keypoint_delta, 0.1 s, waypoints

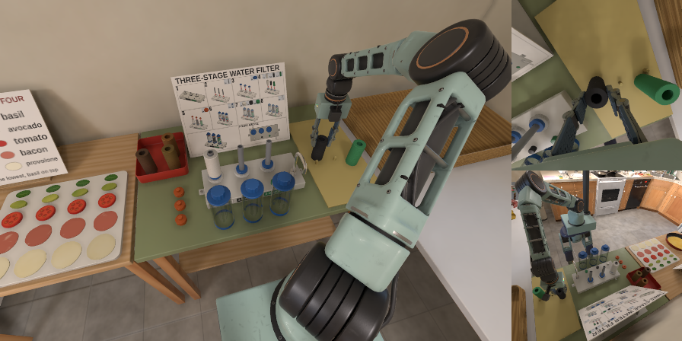R 242 614 627, 0 100 -1, 100 1 2, 44. Base. Head -15 52. Camera 715, 0 78 62, 100 0 0

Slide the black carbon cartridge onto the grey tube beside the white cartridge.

R488453495511499504490499503 B500500500 E500500
